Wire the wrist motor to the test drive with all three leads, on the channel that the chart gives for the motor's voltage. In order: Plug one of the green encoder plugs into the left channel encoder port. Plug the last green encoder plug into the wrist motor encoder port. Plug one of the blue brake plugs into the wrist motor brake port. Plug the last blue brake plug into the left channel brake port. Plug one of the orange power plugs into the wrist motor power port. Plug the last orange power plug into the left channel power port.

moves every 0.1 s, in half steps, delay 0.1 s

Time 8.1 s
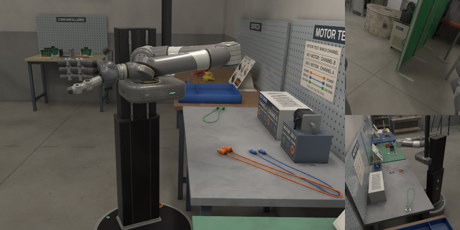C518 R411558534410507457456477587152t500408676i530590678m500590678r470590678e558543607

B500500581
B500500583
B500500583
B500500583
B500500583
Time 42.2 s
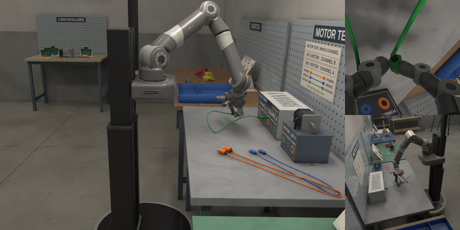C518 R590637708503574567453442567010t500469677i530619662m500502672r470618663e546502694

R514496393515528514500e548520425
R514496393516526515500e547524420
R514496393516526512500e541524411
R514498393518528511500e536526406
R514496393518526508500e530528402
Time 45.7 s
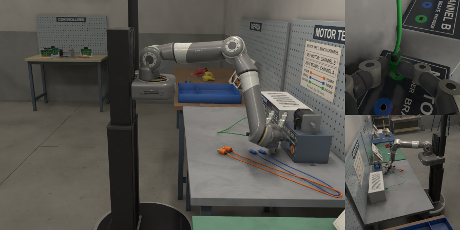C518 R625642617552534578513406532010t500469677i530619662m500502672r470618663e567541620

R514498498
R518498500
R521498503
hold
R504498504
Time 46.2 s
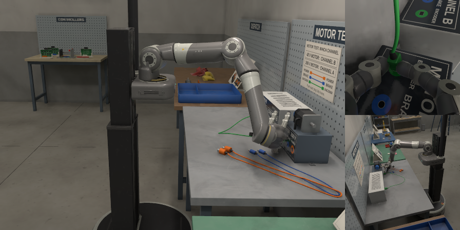C518 R628642616552534578513406532009t500469677i530619662m500501671r470618663e567542620

hold
hold
hold
R501500501t500506499i500504497m500492496r500504497
R500500503499500499500t500501500i500501499m500498499r500501499
R498500504492500497500t500499500i500499500m500501500r500501500
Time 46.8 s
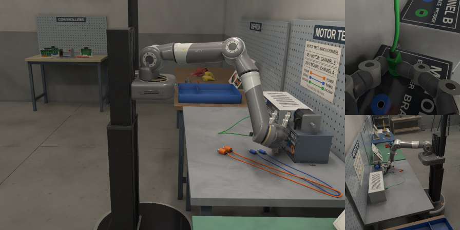C518 R628642616553534578513406532009t500468677i530620661m500501671r470618663e567542620

R497502506482500495500t500498499i500499501m500503500
R494502505469498493500t500497499i500497503m500504500r500501499
R491506508458498489500t500495500i500498502m500509502r500500501
R491506508453498486500t500495500i500503498m500523505r500504497e509456578
R491508508451498488500t500499499i500505495m500528505r500504496e506458584
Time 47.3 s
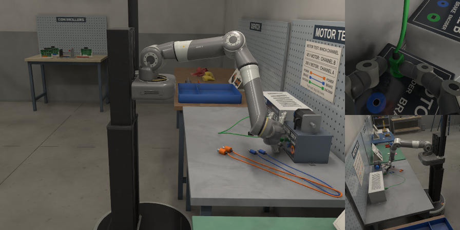C518 R627643617555547569507415553018t500465677i530618663m500507672r470619662e569534629

R494506508451500488500t500503499i500505495m500521504r500505496e500458581
R497502506451500488500t500504499i500504496m500508502r500504496e497462583
R497498506451500488500i500503497m500500501r500505496
R498498507451500488500i500503497r500505496
R498500507453498486500e490486590
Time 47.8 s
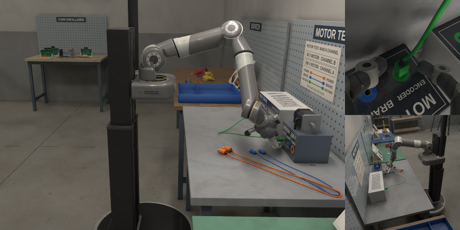C518 R625644618561566543497447585042t500466676i530619662m500531678r470620661e568524651

R500500506453498486500t500501500i500507494
R500500506451500488500
R498500507454500488500i500508493
R498500507467500490500i500503497e486518577
R500502503479502495500
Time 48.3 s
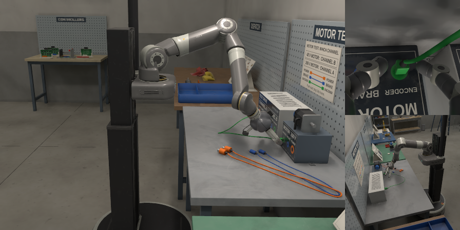C518 R625644619570571513491490599040t500467676i530624658m500530678r470625657e565522675

R500502500489502497500
hold
hold
hold
R500502503t500505500m500497501
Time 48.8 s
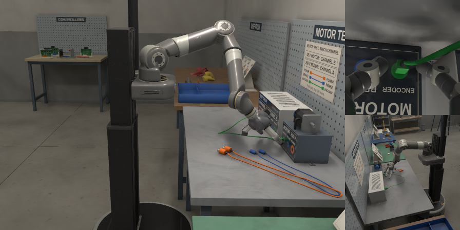C518 R625645619572569506491501600040t500467676i530624657m500530678r470625657e563525682

R498502504m500496501
Rt500505500m500495500
Rt500505500m500494500
Rt500505500m500494500
Rt500505500m500494500
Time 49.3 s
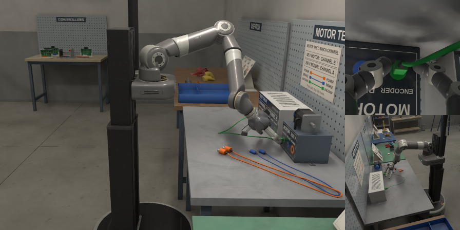C518 R625645620572569506491501600028t500473676i530625657m500524678r470625657e563525683

Rt500505500m500494500
R501500499501500501500t500505500m500494500
R501498499501498507500t500505500m500494500
R504494499499496511500t500499500m500494500
R509496498500498508500t500505498i500499501m500491496r500499501
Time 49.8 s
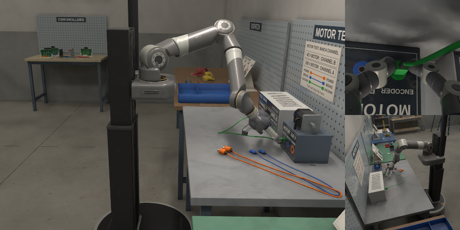C518 R625645620569572507490500600015t500479676i530625657m500517679r470625657e563524682

R514498501t500515494i500494505m500477489r500495504
R515500502t500525488i500493506m500466480r500493506
R518498502t500527488i500492506m500464479r500493506
R520498501t500526488i500492506m500463479r500492506
R521498503i500492506r500492506
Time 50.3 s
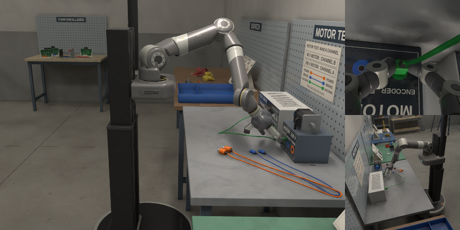C518 R627644619567574507490500600011t500480675i530617663m500515677r470618663e563522681

Ri500492505r500492506
Ri500492505r500492505
Rt500525489i500492505r500492505
Ri500492505
R510500502i500492505r500494503
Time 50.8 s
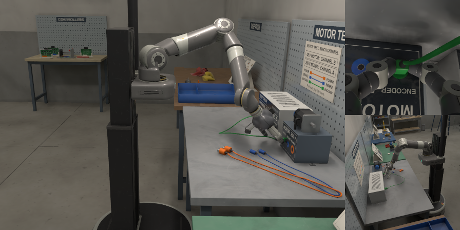C518 R628644619567574507490500600011t500480675i530605671m500515677r470606671e563522681

R503500503
R497498503i500496502r500495502
R497500503r500495502
R497500500r500495502
hold
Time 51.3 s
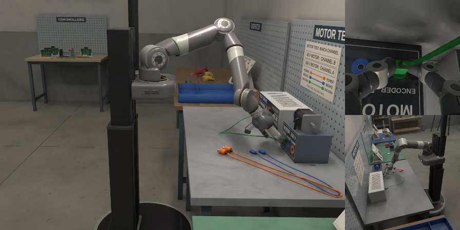C518 R628644620567574507490500600011t500480675i530597676m500514678r470598675e563522681

Ri500499500
Rt500519492m500471486
Rt500507498m500490496r500501500
Rt500499500i500501500m500501500
Rt500498500m500502500
R499500501t500497500m500502500
Rt500496499m500503499
Rt500495500i500513492m500507500r500513492
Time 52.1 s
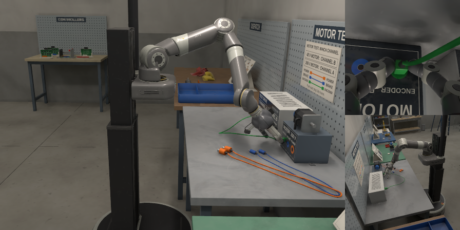C518 R627644620567574507490500599017t500477676i530597676m500517678r470597676e563522681

Rt500495500i500517490m500506500r500517490
Rt500499500i500516490r500519488
Ri500516489r500514490
Rt500501500i500512491r500511491
Rr500508494
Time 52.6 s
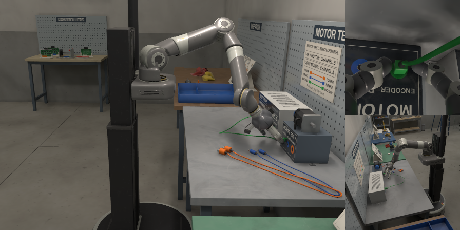C518 R627644620567574507490500599027t500473675i530618662m500524678r470618662e563522681

R499498499i500504497r500505496
R497498500
R497498500
R499498501r500503497
Rr500503497
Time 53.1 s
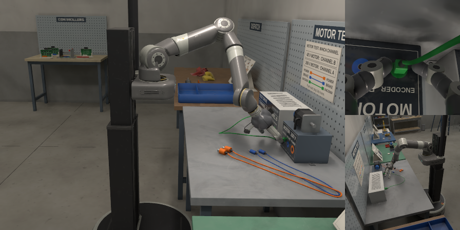C518 R627644620567573507490500599027t500473675i530624657m500524678r470621661e563521681

hold
hold
R490474501r500503497e490480507
R476450500500498500500e480456505
R452444498500490500500r500503497e481448488
R440452490501482501500r500503497e486448470
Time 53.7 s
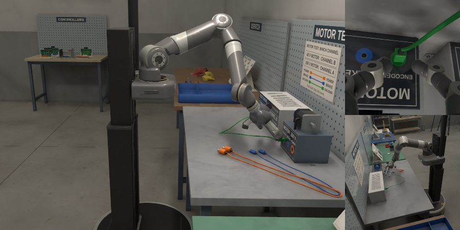C518 R623637620567573508488500599027t500474675i530624657m500524678r470619662e560517681

R457474488503482503500r500503497
R483494491501484501500r500506494
hold
hold
hold
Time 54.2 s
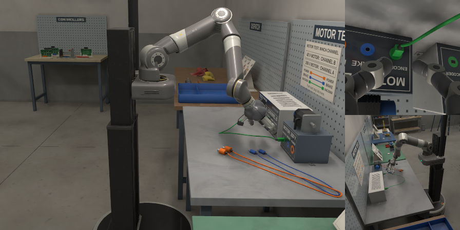C518 R616632618565574516476500597027t500474675i530624657m500524678r470618662e559510675

R499498499
Rm500501500r500505496
Rt500491504m500510503
Rt500469508m500531506r500505496
Rt500448504m500549503
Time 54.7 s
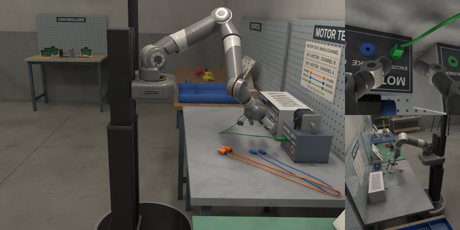C518 R615632618565574516476499597037t500469678i530624657m500530680r470622660e559509674

Rt500445497m500553497r500502498
Rt500460493m500538494
Rt500478494
Rt500489496
hold
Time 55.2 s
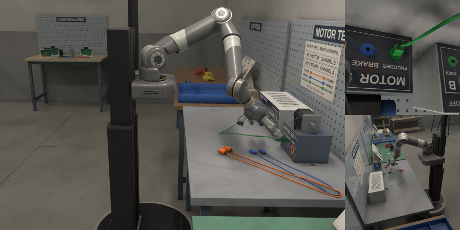C518 R615632618565574516476499597152t500411677i530624657m500589679r470624657e559509674

R500500500500496500500t500502499m500497500
R499504493501484501500t500511500m500488500
R497506484501470504500t500511500
R494508473501456504500t500510499m500490499
R493510468501446504500t500508499m500490499
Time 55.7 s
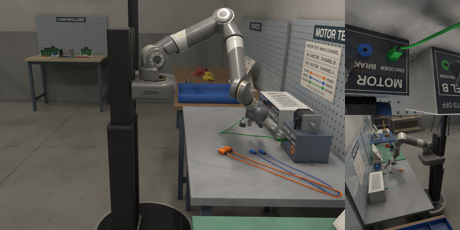C518 R615633616560575527461499592136t500419677i530624657m500578679r470624657e561510668

R493510466501442504500t500507500m500489500
R493510466500442506500t500506500m500488500e516532416
R493510468500442506500t500507500m500488500
R493512468500442506500t500507500m500488500
R495510467500442506500t500508500m500488500
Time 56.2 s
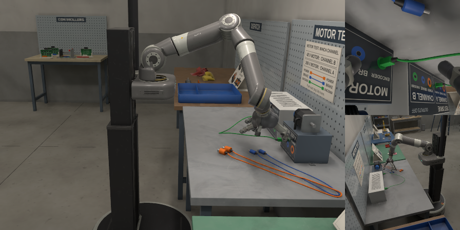C518 R613636608534577553418496558109t500429676i530624657m500561678r470625657e566517645

R494510470497444506500t500508500m500488500
R494512473496444504500t500509500m500488496
R494512473497444503500t500509499m500488490
R494514470497444503500t500510500m500487484
R494518470496444504500t500510500m500488487
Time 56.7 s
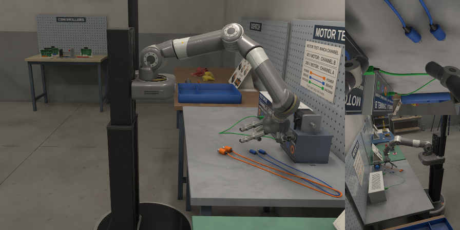C518 R610639600498580560400493506077t500440676i530624657m500541671r470625657e567527628

R494516476494454503500t500510500m500489492
R495512483496466501500t500511493m500490497
R496508487499478501500t500512489m500494499
R498506491500486500500t500512484m500496499
Rt500512487
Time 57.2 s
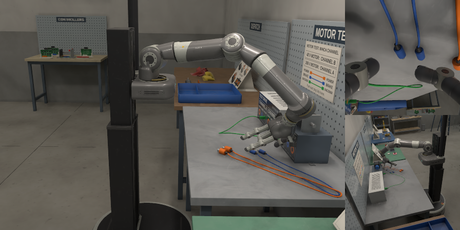C518 R608643594477581553404491472045t500458669i530624657m500526660r470625657e567537622

Rt500510492m500499500
Rt500507497
Rt500505499
Rt500494503m500497499
R500504503t500503501m500500499
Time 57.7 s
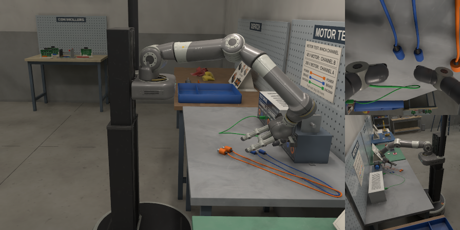C518 R608643594476581553405491470031t500470657i530624657m500525660r470625657e567538621

R498518510500498500500m500501500
R496536520499496501500
R496548528m500501501
R494552532499498499500
R493538525
